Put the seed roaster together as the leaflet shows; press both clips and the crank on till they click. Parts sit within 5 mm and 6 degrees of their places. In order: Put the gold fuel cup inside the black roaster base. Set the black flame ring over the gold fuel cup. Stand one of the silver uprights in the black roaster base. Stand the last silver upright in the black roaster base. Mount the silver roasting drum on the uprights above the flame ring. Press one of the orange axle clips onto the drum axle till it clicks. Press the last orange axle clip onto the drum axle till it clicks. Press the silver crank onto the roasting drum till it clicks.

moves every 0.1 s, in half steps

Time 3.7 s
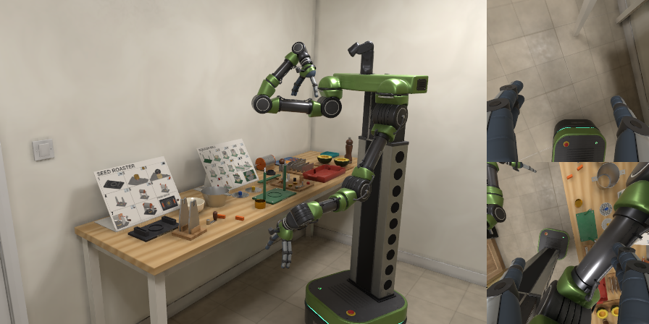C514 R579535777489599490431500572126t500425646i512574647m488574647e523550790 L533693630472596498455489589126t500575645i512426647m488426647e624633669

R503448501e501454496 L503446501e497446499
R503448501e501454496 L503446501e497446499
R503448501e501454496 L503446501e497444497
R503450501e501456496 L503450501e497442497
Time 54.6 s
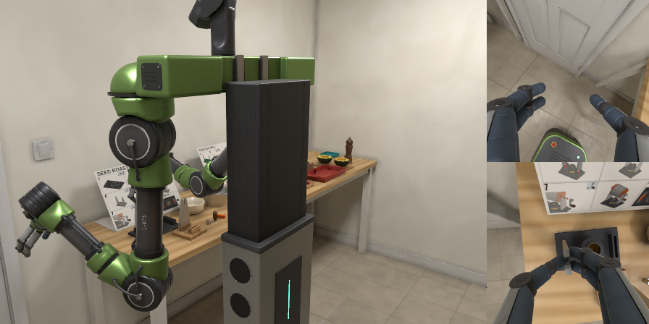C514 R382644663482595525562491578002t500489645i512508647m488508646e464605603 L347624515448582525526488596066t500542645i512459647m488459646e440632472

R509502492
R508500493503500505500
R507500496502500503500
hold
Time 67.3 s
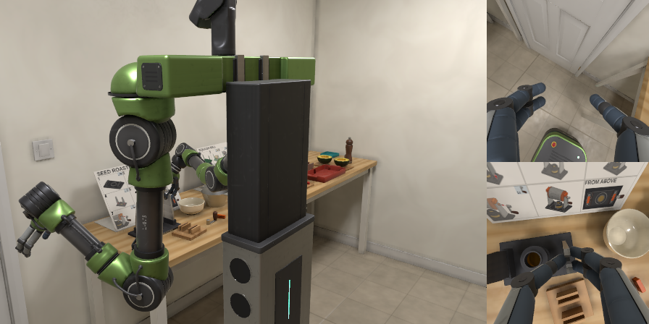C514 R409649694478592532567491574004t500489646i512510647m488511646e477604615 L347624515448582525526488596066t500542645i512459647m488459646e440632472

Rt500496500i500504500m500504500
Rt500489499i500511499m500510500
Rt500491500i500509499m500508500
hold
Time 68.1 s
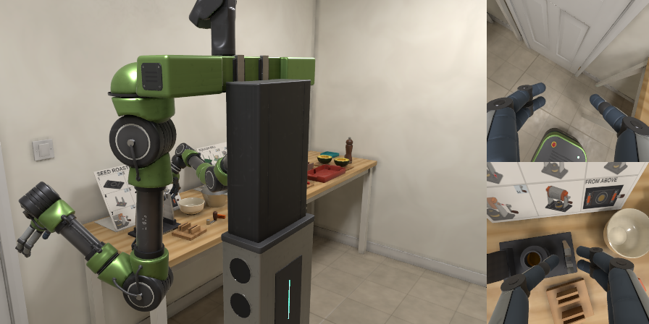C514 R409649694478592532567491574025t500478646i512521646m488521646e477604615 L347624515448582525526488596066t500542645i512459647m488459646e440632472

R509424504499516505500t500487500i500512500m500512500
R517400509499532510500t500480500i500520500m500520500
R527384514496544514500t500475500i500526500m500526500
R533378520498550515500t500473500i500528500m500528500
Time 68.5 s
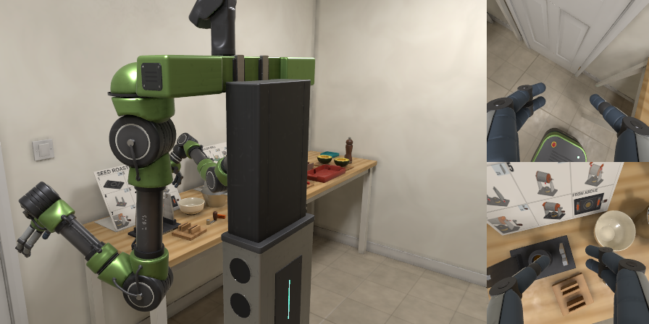C514 R411634695479591534577494563062t500460646i512539647m488538647e478605615 L347624515448582525526488596066t500542645i512459647m488459646e440632472

R538374524496552516500t500472500i500528500m500529500
R539374526496552516500
R540376525496552516500t500489499m500511499
R539382523496552516500
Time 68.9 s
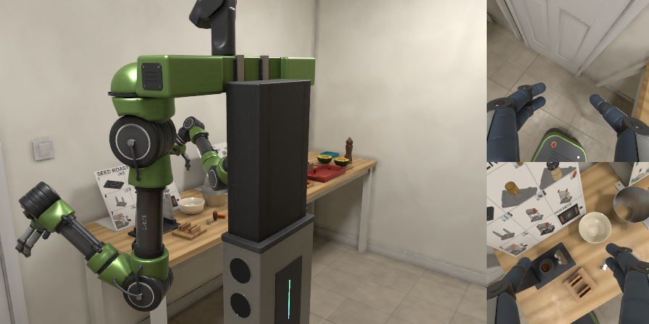C514 R417613700481590538593504537116t500433646i512565647m488566647e480604617 L347624515448582525526488596066t500542645i512459647m488459646e440632472

R533402520498550515500
R525426515498544515500
R514456508499530510500
hold
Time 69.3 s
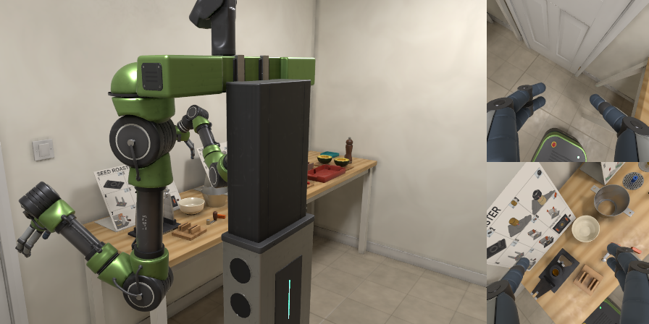C514 R422599703483590541598513511118t500432645i512566647m488567646e480602619 L347624515448582525526488596066t500542645i512459647m488459646e440632472

hold
hold
R501498497500500500500
hold
B500499500
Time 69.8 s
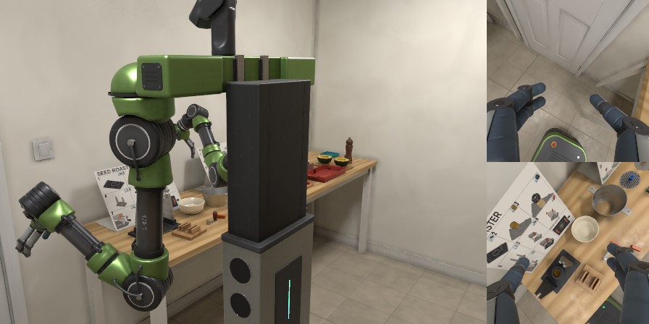C514 R422598703484590541599514509118t500432645i512566647m488567646e480602619 L347624515448582525526488596066t500542645i512459647m488459646e440632472

B501496500
B502491500
B504486500
R505502504 B505482500
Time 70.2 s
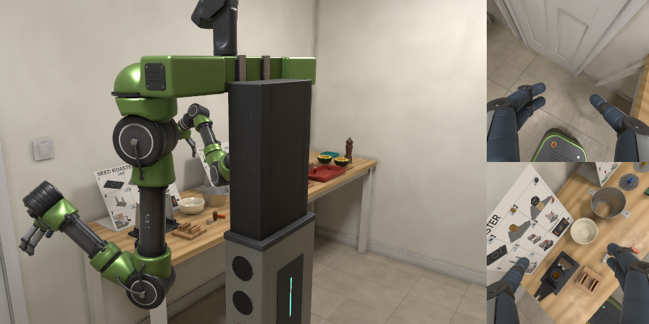C514 R423598706484590541599513509118t500432645i512566647m488567646e482602622 L348624519448582525526487596066t500542645i512459647m488459646e441632475

B506477500
B507472499
B509468499
B510465499
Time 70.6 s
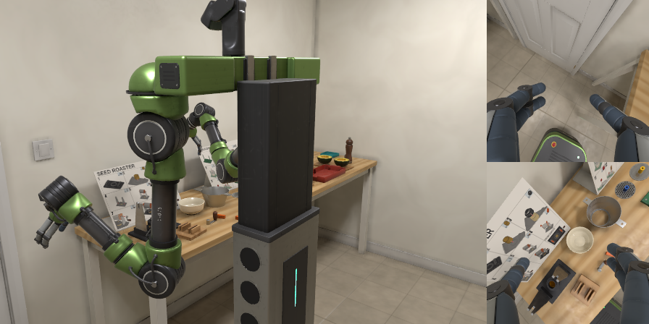C514 R429598719484590541599513509118t500432645i512566647m488567646e487602633 L354624531448582525526487596066t500542645i512459647m488459646e446632486

B511461500
R502500499 B512457500
B513453499
B513449499
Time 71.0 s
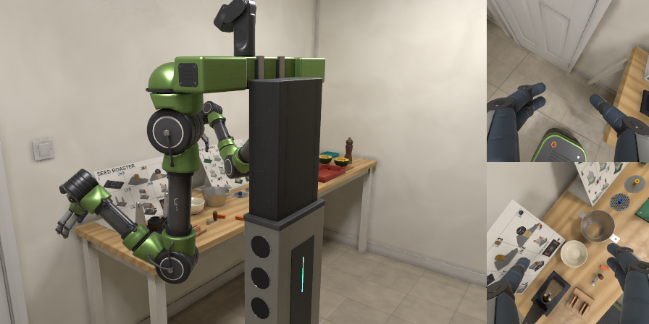C514 R436598734484590541599513509118t500432645i512566647m488567646e494602651 L360624547448582525526487596066t500542645i512459647m488459646e453632503

B514446499
B515443499
B517440499
B517437499
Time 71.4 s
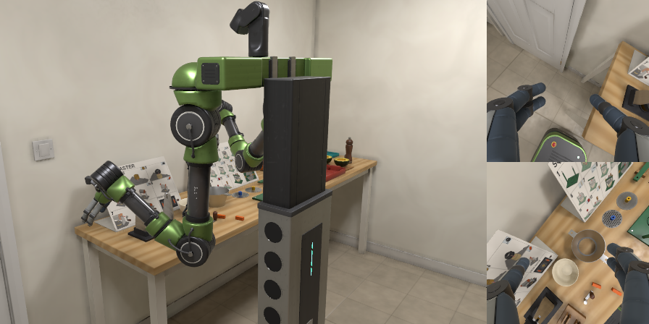C514 R448598761484590541599514509118t500432645i512566647m488567646e505602674 L372624573448582525526487596066t500542645i512459647m488459646e463632526

B518435499
B518434499
B518432499
B518430499
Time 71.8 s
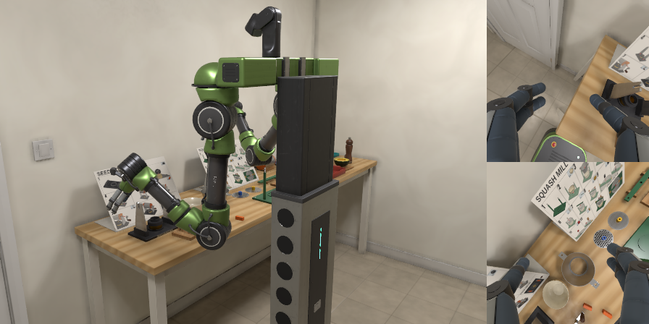C514 R461598788484590541599513508118t500432645i512566647m488567646e517602701 L384624601448582525527488596066t500542645i512459647m488459646e475632553

B519429499
B520429499
B520428499
B520427499
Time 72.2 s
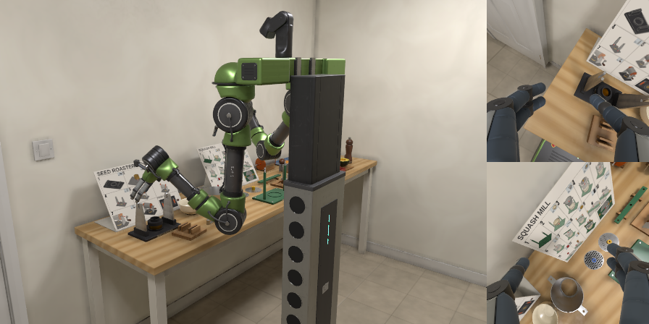C514 R474598818484590541599513508118t500432645i512566647m488567646e530602730 L397624631448582525527488596066t500542645i512459647m488459646e488632583

B519427499
B519428499
B519429499
B519430499
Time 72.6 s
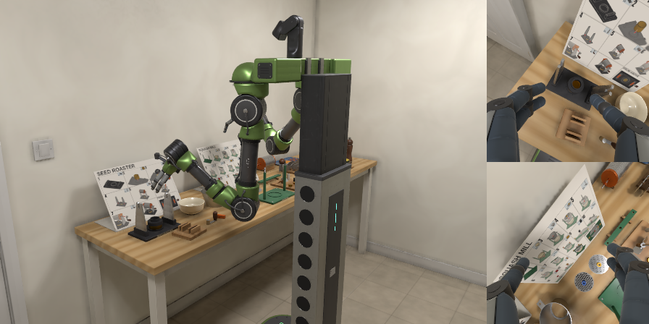C514 R488598847484590541599514508118t500432645i512566647m488567646e543602759 L410624661448582525527488595066t500542645i512459647m488459646e501632612

B519431499
B518433499
B518435499
B517437499
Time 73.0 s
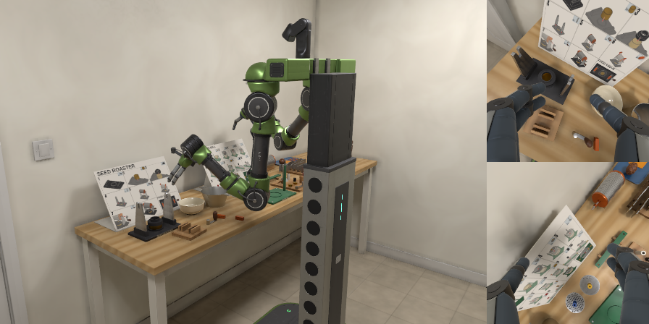C514 R501599875485590541599514507118t500432645i512566647m488567646e556602786 L422624688448582525527488595066t500542645i512459647m488459646e513632639

B516439499
B515442499
B515445499
B515448499
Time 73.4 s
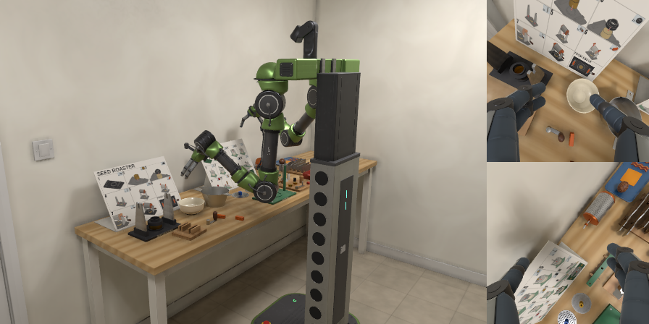C514 R512598898485590541599514507118t500432645i512566647m488567646e567602810 L433624712448582526528488595066t500542645i512459647m488459646e524632663

B513451500
B512455500
B511459499
B510462499
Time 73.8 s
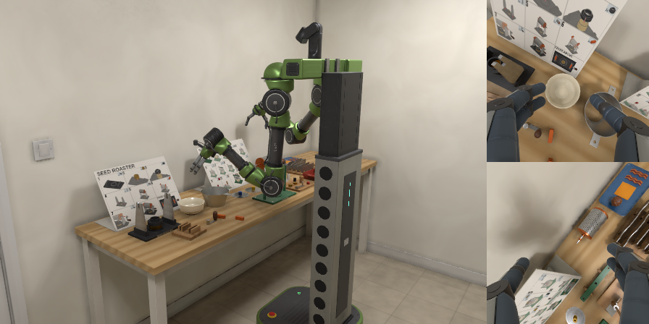C514 R520598916485590541599514507118t500432645i512566647m488567646e576602829 L441624730448582526528488595066t500542645i512459647m488459646e532632682

B509466500
B508471500
B507476499
B506480499
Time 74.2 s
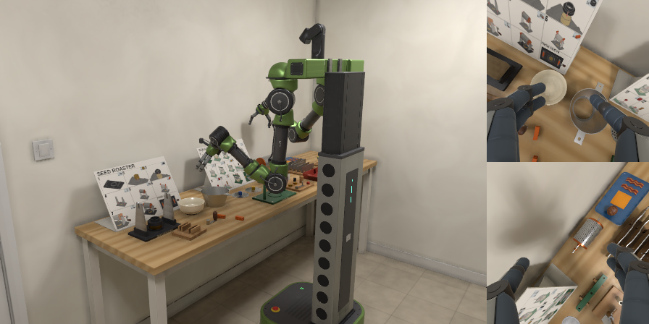C514 R526599928485590541599514507118t500432645i512566647m488567646e581602841 L446624742448582526528488595066t500542645i512459647m488459646e537632694

B504484500
B503489500
B501494500
hold
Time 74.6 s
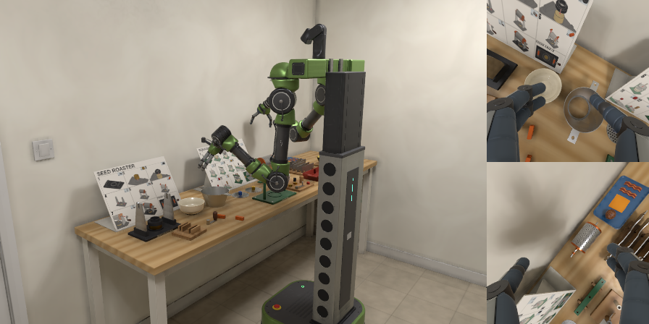C514 R528599931485590541599514507118t500432645i512566647m488567646e584602846 L448624745448582526528488595066t500542645i512459647m488459646e540632699

hold
hold
hold
hold
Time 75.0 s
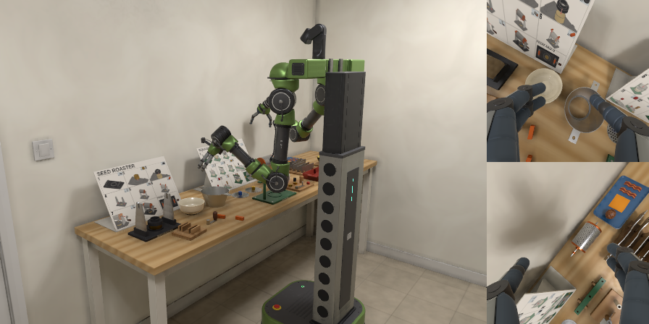C514 R527598931485590542599513507118t500432645i512566647m488567646e584602846 L448624745448582526528487595066t500542645i512459647m488459646e540632699

hold
hold
hold
hold
R504512500499510503500
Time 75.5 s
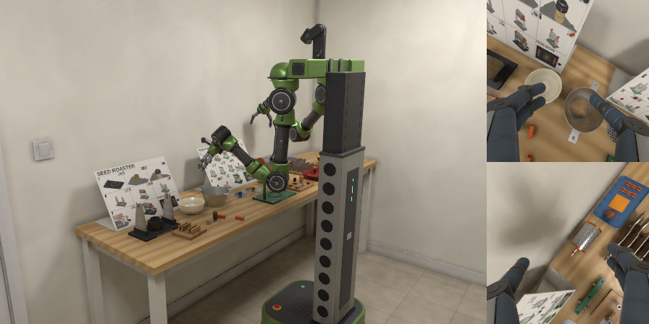C514 R528598931485590542599514507118t500432645i512566647m488567646e584602846 L448624745448582526528488595066t500542645i512459647m488459646e540632699

R508530502500522507500
R516560507497534511500
R521582511499540513500
R526602515499542513500
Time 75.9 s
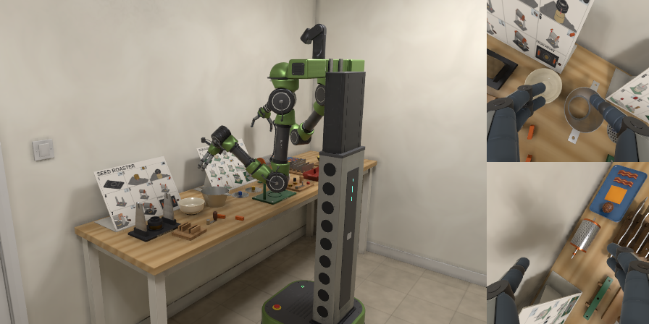C514 R529605932487590542598518493118t500432645i512566647m488567646e586607841 L448624745448582526528488595066t500542645i512459647m488459646e540632699

R528612518499542513500
R529616520499542513500
R529618520499542513500
R528618518499542513500
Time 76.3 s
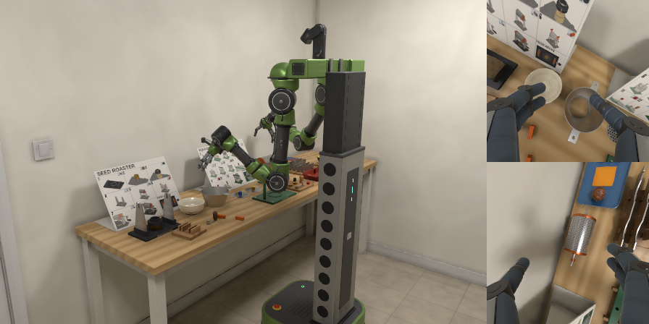C514 R534627936491589544591525466118t500432645i512566647m488567646e590614833 L448624745448582526528488595066t500542645i512459647m488459646e540632699

R528616518499542513500
R524610520499542513500
R520600521499540513500
R513578520498528508500
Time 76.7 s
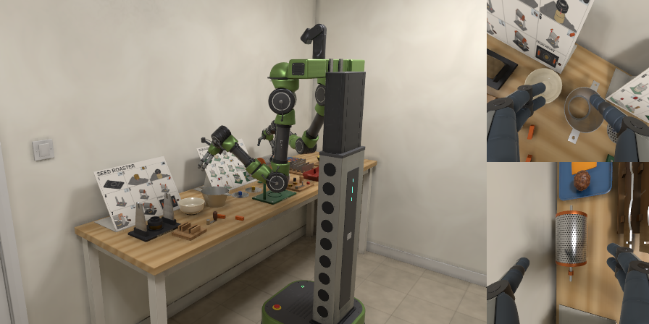C514 R538646940495590544577531445118t500432645i512566647m488567646e592617829 L448624745448582526528488595066t500542645i512459647m488459646e540632699

R506558517500516504500
R502532511
R500514504
hold
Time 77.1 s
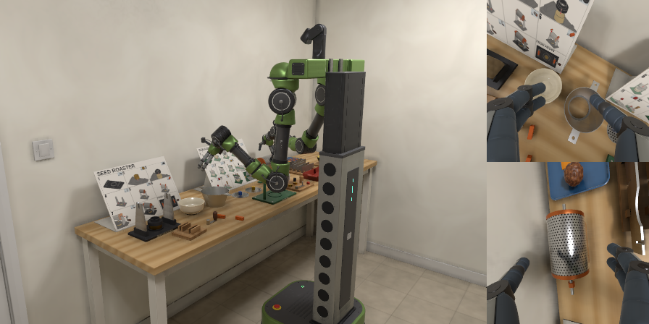C514 R539654942497590544572533439118t500432645i512566647m488567646e591617829 L448624745448582526528488595066t500542645i512459647m488459646e540632699

R501496497500500500500
hold
hold
R498520508498498501500t500501500m500499500
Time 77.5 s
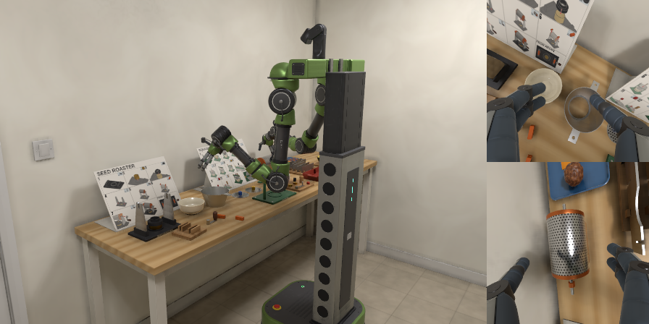C514 R539654942497590544572533439118t500432645i512566647m488567646e591617829 L448624745448582526528488595066t500542645i512459647m488459646e540632699

R496540517t500507502i500495501m500494502
R495556522498496501500t500503500i500497500m500496500
R494556525t500505501i500496501m500495501
R497552521t500513502i500490502m500490502
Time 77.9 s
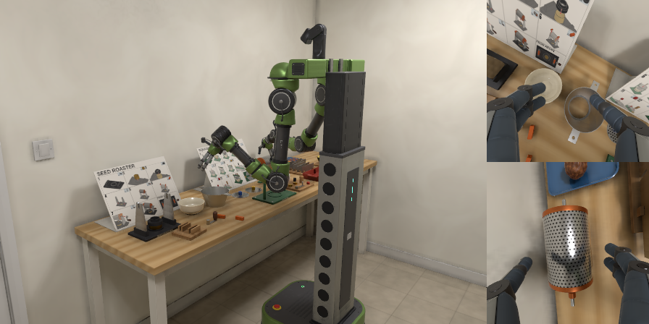C514 R538662946495590543573532440109t500436646i512563647m488562647e590614833 L448624745448582526528488595066t500542645i512459647m488459646e540632699

R497546521t500502500i500499500m500499500
R499544517t500509501i500493501m500493501
R499536517t500497499i500503499m500502499
R501524509t500495498i500503498m500504498
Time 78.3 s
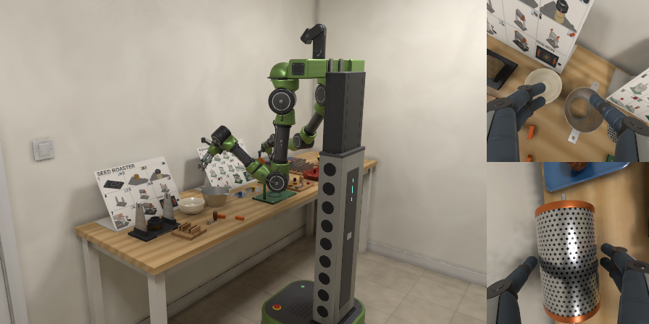C514 R537669949495590543574532440097t500444647i512558648m488557648e589611837 L448624745448582526528488595066t500542645i512459647m488459646e540632699

R500510504
Ri500503499
Rm500501500
Rt500499500
Rt500505500i500496500m500495500
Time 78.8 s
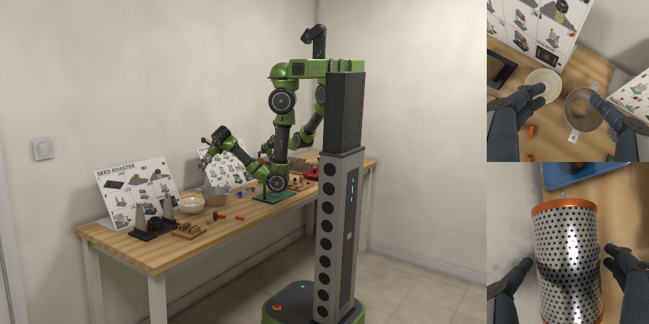C514 R537672950495590543573532440108t500437645i512562647m488562647e588610838 L448624745448582526528488595066t500542645i512459647m488459646e540632699

Rt500513500i500488500m500488500
Rm500488500
Rt500512500i500488500m500488500
Rt500501500i500499500m500499500
Rt500509501i500494501m500494501
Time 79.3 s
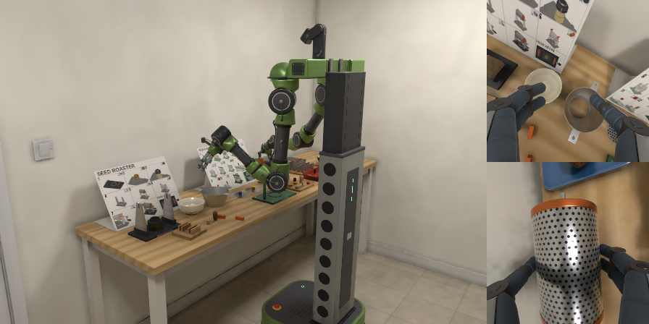C514 R537672950495590543573532440085t500450646i512552647m488551647e588610838 L448624745448582526528488595066t500542645i512459647m488459646e540632699

Rt500518499i500488500m500487500
Rt500524498i500482500m500482500
R501496497m500482500
R501484497t500524498i500480499m500479499
R501472497
R500458500i500479499
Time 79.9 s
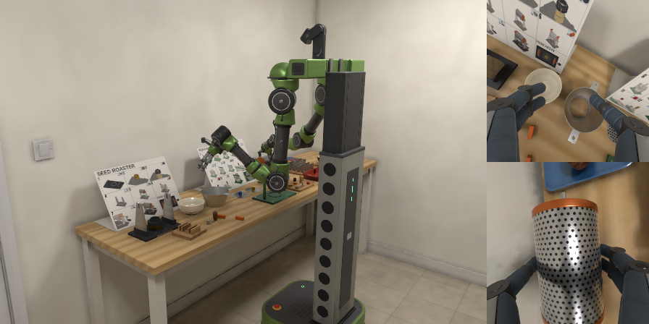C514 R537670950495590543574532440083t500451645i512552647m488551647e588610838 L448624745448582526528488595066t500542645i512459647m488459646e540632699

R502454499
R501462497
hold
hold
